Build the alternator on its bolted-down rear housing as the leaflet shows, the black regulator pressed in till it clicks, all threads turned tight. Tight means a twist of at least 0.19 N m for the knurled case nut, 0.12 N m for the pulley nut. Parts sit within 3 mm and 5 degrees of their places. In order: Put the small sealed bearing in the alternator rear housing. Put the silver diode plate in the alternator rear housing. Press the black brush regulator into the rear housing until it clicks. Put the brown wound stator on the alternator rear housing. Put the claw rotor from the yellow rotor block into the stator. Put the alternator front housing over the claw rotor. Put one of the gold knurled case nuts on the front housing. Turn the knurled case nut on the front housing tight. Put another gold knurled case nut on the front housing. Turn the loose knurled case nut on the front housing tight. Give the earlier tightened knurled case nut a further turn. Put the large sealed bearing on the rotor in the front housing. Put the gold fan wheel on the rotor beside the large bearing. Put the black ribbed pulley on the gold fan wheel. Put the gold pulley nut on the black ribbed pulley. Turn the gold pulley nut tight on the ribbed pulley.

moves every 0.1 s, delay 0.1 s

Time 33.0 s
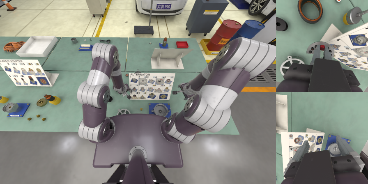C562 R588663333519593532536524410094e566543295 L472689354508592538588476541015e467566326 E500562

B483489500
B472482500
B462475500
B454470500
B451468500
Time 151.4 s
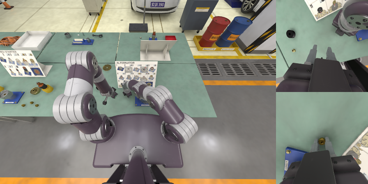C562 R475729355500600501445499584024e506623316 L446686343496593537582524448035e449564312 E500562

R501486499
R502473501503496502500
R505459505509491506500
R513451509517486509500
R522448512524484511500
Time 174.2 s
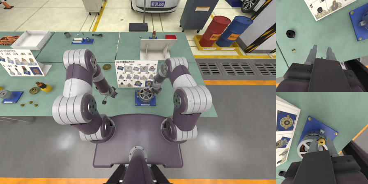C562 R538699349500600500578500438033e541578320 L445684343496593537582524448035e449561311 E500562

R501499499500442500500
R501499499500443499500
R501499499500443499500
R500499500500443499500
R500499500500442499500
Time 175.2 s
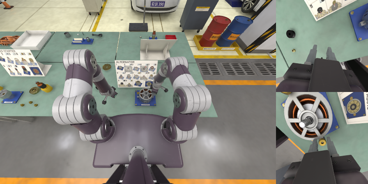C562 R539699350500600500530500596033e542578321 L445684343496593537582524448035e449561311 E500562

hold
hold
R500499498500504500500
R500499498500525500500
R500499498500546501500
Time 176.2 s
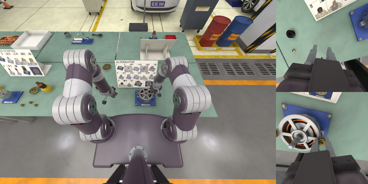C562 R539699349501600501599499515024e541578320 L446684343496593537582524448035e449561311 E500562

R499499498500558502500
R499499498500558502500
R499499498500557502500
R499499498500558502500
R499499498500554502500
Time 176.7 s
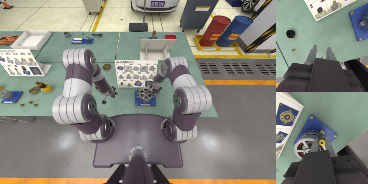C562 R538699349501600500559500419024e541578320 L445683343496593537582524448035e449561311 E500562

R499499498500533501500
R500499498500512501510
hold
hold
hold
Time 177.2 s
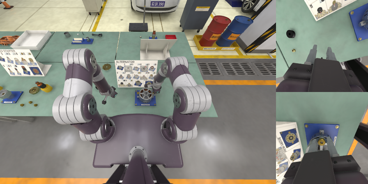C562 R538699349500600500521500402034e542578321 L445683343496593537582524449035e449561311 E500562

hold
hold
R500499499500476499500
R500499498501451499500
R500499498500443499500
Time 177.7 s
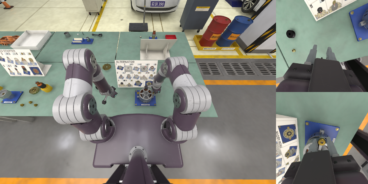C562 R538699349500600500555500416034e541577321 L445683343496593537582524448035e449561311 E500562

R501499499500443499500
R501500500500442500500
R501500500500442500500
R501499499500443499500
R501499499501443499500
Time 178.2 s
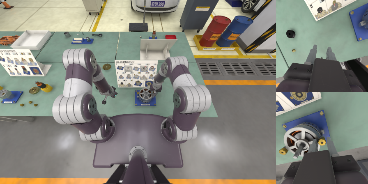C562 R539699349500600500600500499034e542578321 L445683343496593537582524448035e449561311 E500562

R500499500501443499500
R500499500500443499500
R500499499500442499500
R501499499500446499500e501502497 Le500500501
R500499499500467500500
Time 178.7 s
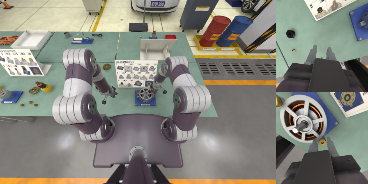C562 R539699349500600500539500592034e542577321 L445683343496593537582524448035e449560311 E500562

R500499500500489500467
hold
hold
R500499498500500500500
R500499498500504500500
R500500498500524500500
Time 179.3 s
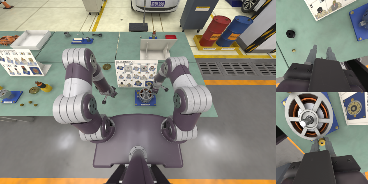C562 R539698350500600500530500595024e542577320 L445683343496593537582524448035e449560311 E500562

R500500498500546501500
R500500498500556501500
R500500498500558501500
R500500497500557501500
R500500497500557501500
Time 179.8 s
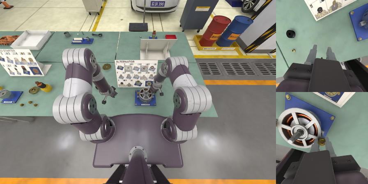C562 R539698350500600501593499536024e542577320 L446683343496593537582524448035e449560311 E500562

R499500497499558502500
R499500497500557502500
R499500497500558502500
R499500498500557502500
R499500498500557502500
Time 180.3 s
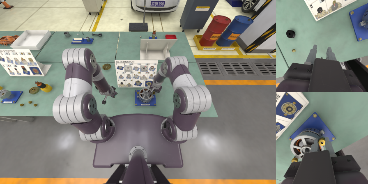C562 R539698349501600500574500433024e541577321 L445683343496593537582524448035e449560311 E500562

R499500498500553501500
R499500498500534501500
R499500498500512501510
hold
hold
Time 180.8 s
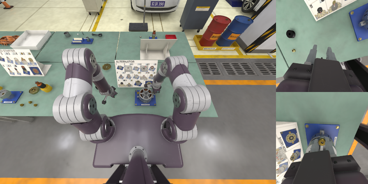C562 R538698350501600500521500402026e541577321 L445683343496593537582524448035e449560311 E500562

hold
hold
hold
hold
R500499499500476500500
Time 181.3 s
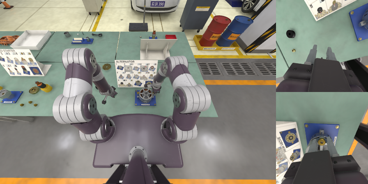C562 R538699349500600500521500402034e541577321 L445683343496593537582524448035e449560311 E500562

R501499498500451500500
R501499498500443499500
R501499499501442499500
R500499499500442500500
R501499499500443499500
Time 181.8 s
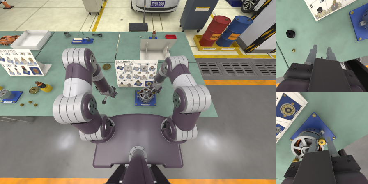C562 R538698349500600500594500467034e542577321 L445683343496593537582524448035e449560311 E500562

R501499500500443499500
R500499500500442499500
R500499500500442499500
R501499499500443499500
R501499499500443500500
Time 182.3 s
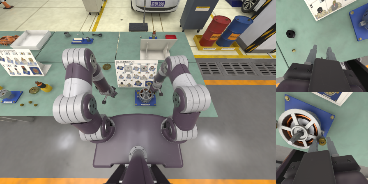C562 R539698349500600500573500568034e542577322 L445683343496593537582524448035e449560311 E500562

R500499500500446500500
R500500500501466500500
R500500499501489500467
hold
hold
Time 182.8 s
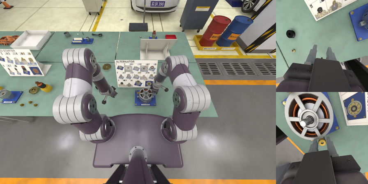C562 R539698350499600500530500595024e542577322 L445683343496593537582524448035e449560311 E500562

hold
R500499498500504500500
R500499498500524500500
R500499498499546500500
R500499498499556501500
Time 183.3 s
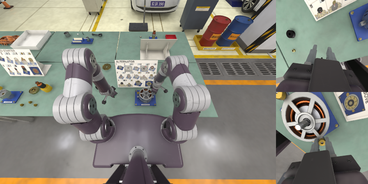C562 R539698350500600500561500579024e542577322 L445683343496593537582524448035e449560311 E500562

R500499497500558501500
R500499497500558501500
R500499497499558501500
R499499497499558502500
R499499497500557502500
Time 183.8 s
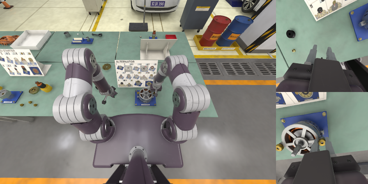C562 R539698349501600500598499482024e541577322 L445683343496593537582524448035e449560311 E500562

R499499497500558502500
R499499497500558502500
R499499497500558501500
R499499498500553501500
R499499498500533501500
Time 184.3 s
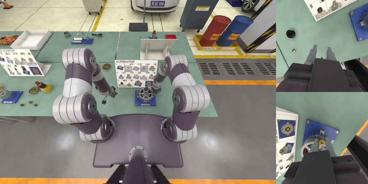C562 R538699349501600500532500405024e541577322 L445683343496593537582524448035e449560311 E500562

R499499497500512501510
R499499497500502501509
hold
hold
hold
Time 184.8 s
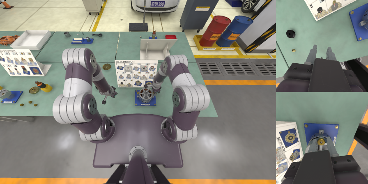C562 R538698349500600500522500402033e541577322 L446683343496593537582524448035e449560311 E500562

hold
hold
hold
R500499499500476500500
R500499499500452500500
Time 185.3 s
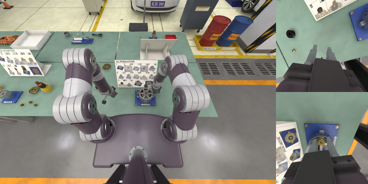C562 R538698349500600500536500407033e541577322 L445683343496593537582524448035e449560311 E500562

R501500499501443499500
R501500499501443499500
R501499499500442499500
R501499499500443499500
R501499499500443499500
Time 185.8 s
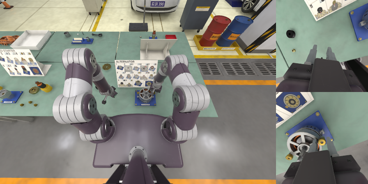C562 R539699349500600500599500488033e541576322 L445683343496593537582524448035e449560311 E500562

R500499500500442499500
R500499500500442499500
R501499499500443500500
R501499499500443500500
R500499500500446499500
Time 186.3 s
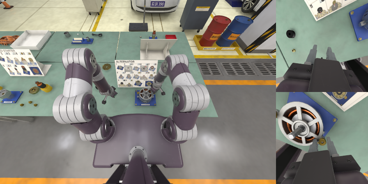C562 R539698349499600500556500583033e542576323 L445683343496593537582524448035e449560311 E500562

R500499500500467499500
R500500499500489500467
hold
R500499498500500500500
hold
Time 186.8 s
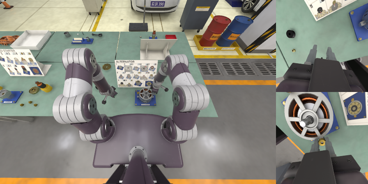C562 R539698350500600500530500596024e542576323 L445683343496593537582524448035e449560311 E500562

R500499498500504500500
R500499498500524500500
R500500498500546500500
R500500498500557501500
R500500498500559501500
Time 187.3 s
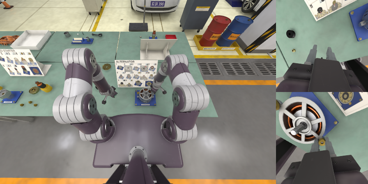C562 R539699350500600500577500564024e542576323 L445683343496593537582524448035e449560311 E500562

R500500497500558501500
R500500497500558501500
R499500497500558501500
R499500497499558502500
R499500497500557502500
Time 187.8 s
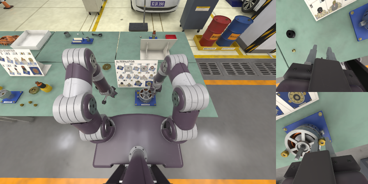C562 R539699349500600500592500461024e541576323 L445683343496593537582524448035e449560311 E500562

R499500497500557501500
R499500498500557501500
R499500498500554502500
R499500498500534502500
R499500498500512501510
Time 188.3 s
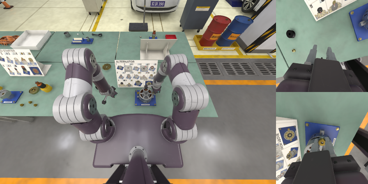C562 R538699350500600500523500403024e541576323 L445683343496593537582524448035e449560311 E500562

hold
R499499499
hold
hold
R501499500500475500500
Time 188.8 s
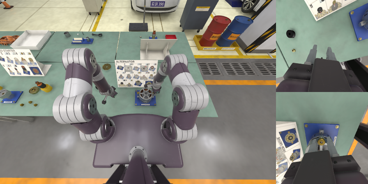C562 R538699349500600500521500402034e541576323 L445683343496593537582524448035e449560311 E500562

R501499499500450499500
R501499499501441499500
R500499499501441500500
R501499499500441499500
R501499499500441499500
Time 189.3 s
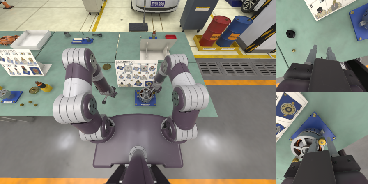C562 R539699349500600500595500468034e541576323 L445683343496593537582524448035e449560311 E500562

R501499499500441499500
R501499499500441499500
R500499499500441499500
R500500499500446499500
R500500500500466499500
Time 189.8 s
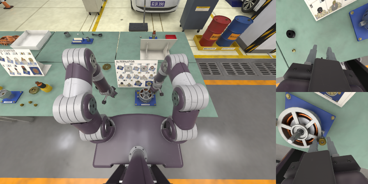C562 R539699349500600500571500570034e541576323 L445683343496593537582524448035e449560311 E500562

R500499500500488500467
hold
R501499499
hold
R500499498500504500500
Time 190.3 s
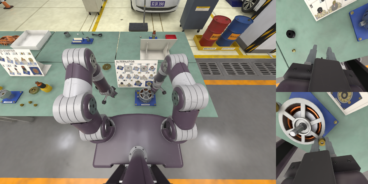C562 R539699350500600500563500577024e542576323 L446683343496593537582524448035e449560311 E500562

R500499498500521500500
R500499498500538500500
R500499497500546500500
R500499497500548501500
R500499497500548501500
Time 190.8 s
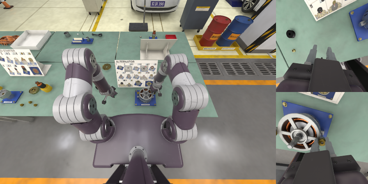C562 R539699349500600500597500523024e541576323 L445683343496593537582524448035e449560311 E500562

R499499497500548501500
R499499497500549501500
R499499499500549501500
R500499499500548501500
R500499499500545501500
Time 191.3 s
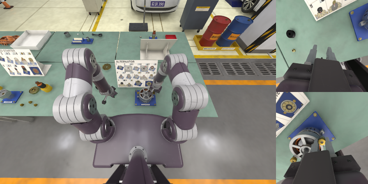C562 R538699349500600500579500438024e541576324 L446683343496593537582524448035e449560311 E500562

R500499499500528501500
R501499499500511500500
R501499499500503500500
hold
hold
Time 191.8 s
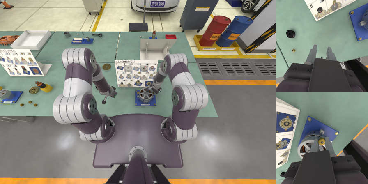C562 R538699349500600500561500421024e541576324 L446683343496593537582524448035e449560311 E500562

R501499499500500500511
hold
hold
hold
hold
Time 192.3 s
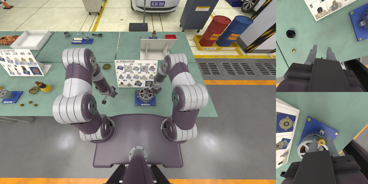C562 R538699349500600500561500421035e541576324 L445683343496593537582524448035e449560311 E500562

hold
R500493499
R500484499500499500500
R498471499500490500500
R494461499500479500503
R486460501500466500500
R478466502500457499500
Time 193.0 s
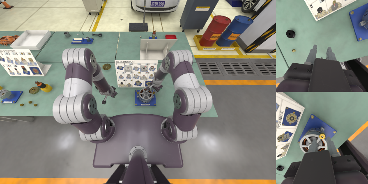C562 R536685350500600500577501436038e540564317 L445683343496593537582524448035e449560311 E500562

R472475503500453499500
R469485501500452500500
R468494500500451500500
R467501499499451499500
R467507498500452500500
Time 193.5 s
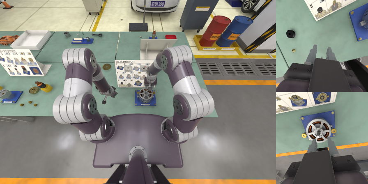C562 R521676351500600500598500520038e531561314 L446683343496593537582524449035e449560311 E500562

R468513498500453500500
R469520497500454500500
R470524497500456500500
R476524497500465501500
R483522498501477501500
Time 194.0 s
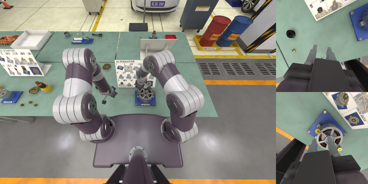C562 R504686350501600500548500587038e520571317 L446683343496593537582524449035e449560311 E500562

R491517499501489501500
R498512498
R501506499
R501502499500500500500
hold
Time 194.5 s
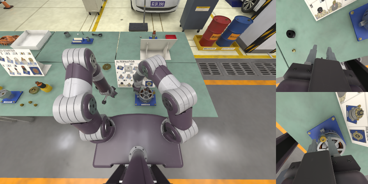C562 R501693350500600500535500594038e517575318 L446683343496593537582524448035e449560311 E500562

hold
hold
R502504500
R503508501501500501500
R502510501
R501510500501500500462
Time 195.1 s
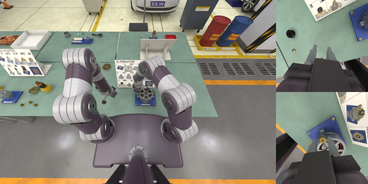C562 R501696350500600500535500594038e517578320 L446683343496593537582524448035e449560311 E500562

R500506499
R500502498500500500500
R501499499
hold
hold
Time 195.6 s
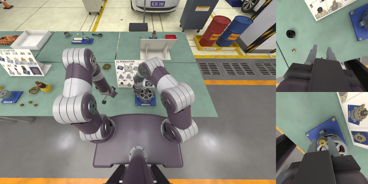C562 R501698350500600501534500594027e517579320 L446683343496593537582524448035e449560311 E500562

hold
hold
R501499499500504500500
R500499499500524500500
R500499499500546501500
R500499499499556501500
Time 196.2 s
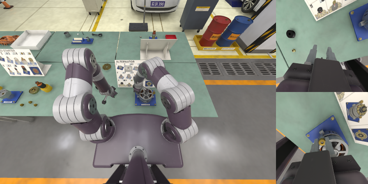C562 R501698350500600501557499582024e517579320 L446683343496593537582524448035e449560311 E500562

R500499499499557501500
R500499499500557502500
R500499498500558502500
R500499498499559502500
R500499498499558502500
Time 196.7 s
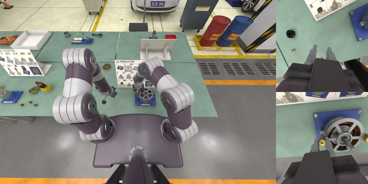C562 R501698350501600501599500488024e517579320 L446683343496593537582524448035e449560311 E500562

R500499498500558502500
R500499499500558502500
R500499499500558501500
R500499499500554501500
R500499499500535501500
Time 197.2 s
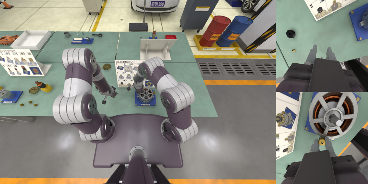C562 R501698350500600500537500407024e517579320 L446683343496593537582524448035e449560311 E500562

R501499499
hold
hold
R501499499500501500510
R501499499500501500509
